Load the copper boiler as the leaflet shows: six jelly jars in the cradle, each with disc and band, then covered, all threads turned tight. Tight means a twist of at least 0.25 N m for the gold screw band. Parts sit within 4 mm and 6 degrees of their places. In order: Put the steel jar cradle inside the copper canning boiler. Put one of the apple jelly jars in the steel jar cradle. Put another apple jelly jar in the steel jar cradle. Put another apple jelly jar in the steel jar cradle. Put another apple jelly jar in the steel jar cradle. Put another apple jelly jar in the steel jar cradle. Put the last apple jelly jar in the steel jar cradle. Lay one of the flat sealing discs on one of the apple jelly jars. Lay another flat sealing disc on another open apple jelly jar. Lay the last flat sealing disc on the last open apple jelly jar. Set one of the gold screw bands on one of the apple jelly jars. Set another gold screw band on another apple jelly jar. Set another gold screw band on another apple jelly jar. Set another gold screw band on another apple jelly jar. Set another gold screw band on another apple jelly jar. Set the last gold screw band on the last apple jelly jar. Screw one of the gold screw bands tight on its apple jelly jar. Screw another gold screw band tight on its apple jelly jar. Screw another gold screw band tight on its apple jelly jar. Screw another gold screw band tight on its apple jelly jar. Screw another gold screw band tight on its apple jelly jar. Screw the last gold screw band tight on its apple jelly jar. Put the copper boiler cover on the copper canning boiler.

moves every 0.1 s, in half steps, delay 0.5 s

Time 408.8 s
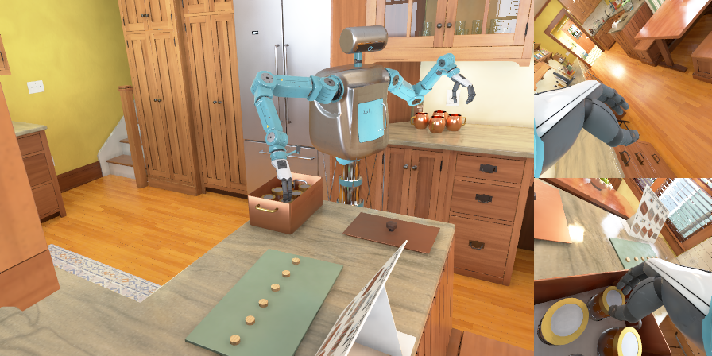C521 R512651601500600500514500401034t515523624i524571625m506571625e495556678 L746602768500600500425500566044t515482624i524424625m506424626e706604832

R502500502500490500500
R500500500500496500500
hold
hold
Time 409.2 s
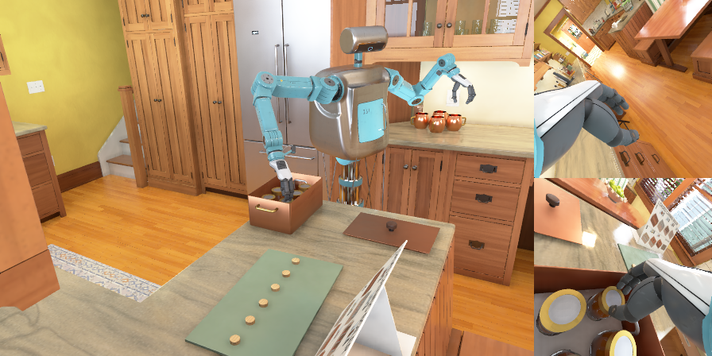C521 R512651601500600500528500404034t515523624i524571625m506571625e494559680 L746602768500600500425500566044t515482624i524424625m506424626e706604832

hold
hold
hold
R502500502
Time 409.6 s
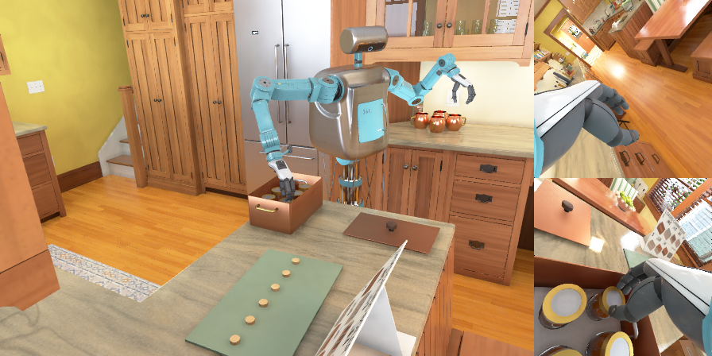C521 R512651601500600500537500407034t515523624i524571625m506571625e493563682 L746602768500600500425500566044t515482624i524424625m506424626e706604832

hold
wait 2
R498516498
R498530496500502500500
R500524496500508500500
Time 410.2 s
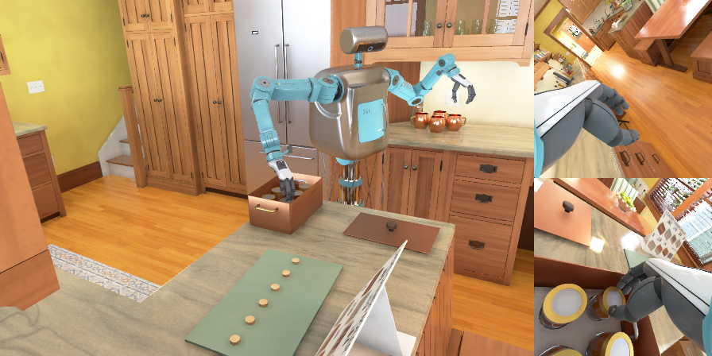C521 R512651601500600500537500407034t515523624i524571625m506571625e493563682 L746602768500600500425500566044t515482624i524424625m506424626e706604832

R496518500502516502500i500502501
R496518500502518502500m500503502
R496518500502518502500i500503502e516472474
R496518500502520500500i500504502m501504502e516478474
R498518502504518500500e512486480
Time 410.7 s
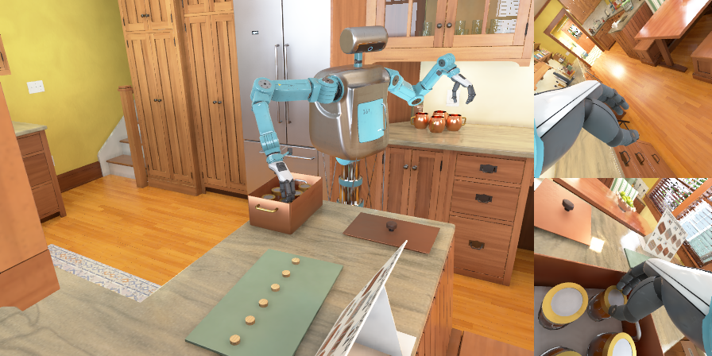C521 R512653601500600499537499407032t515522624i524569624m506569624e493565681 L747602769500600500425500566044t515482624i524424625m506424626e706604832

R500520502506518500500i500505501m501505501e500506498
R498520502506520500500t501501500i500505501e492522508
R498520500504520502500t501501500i500506501e490526512
R498520500504520502500m500505502e494524504
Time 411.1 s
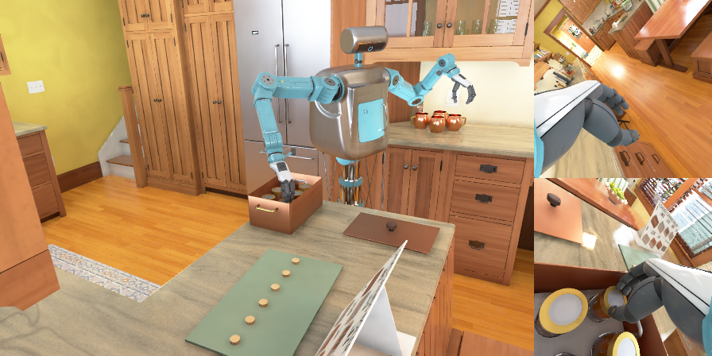C521 R512653601500600498526498403033t515521624i524569624m506569625e495559677 L747603769500600500425500566044t515482624i524424625m506424626e706604832

R498520500504522502500
R496520502506548500500i500506501
R496520500504580500500
R498520500504602500500t501500500
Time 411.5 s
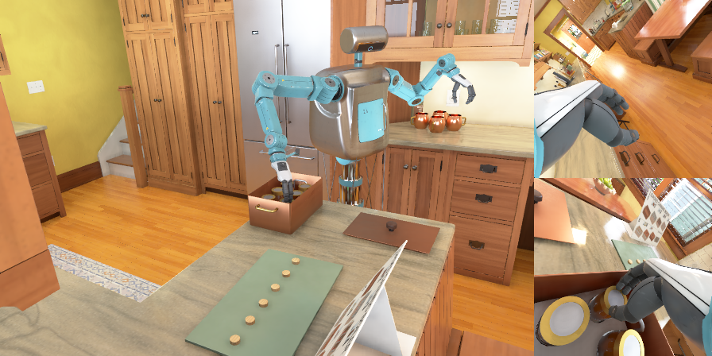C521 R512653601501600499512499401033t515522624i524569625m506570625e495558678 L747603769500600500425500566044t515482624i524424625m506424626e706604832

R498520498504608500500i500506502
R496520500504608500500t500499500
R496518500504608500500i500507501m501504502
R496520502506608500500m501504502
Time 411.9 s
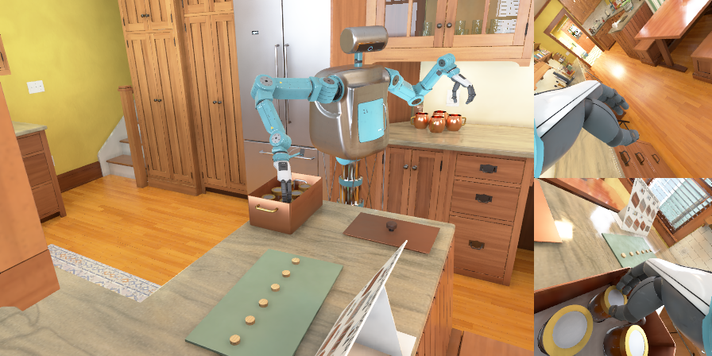C521 R512653601501600499483499401033t515523624i524570625m506571625e493565680 L747603769500600500425500566044t515482624i524424625m506424626e706604832

R496520502506606498500
R498522504504586498500
R498528504504562498500i500508501
R496530506504546498500t501499501
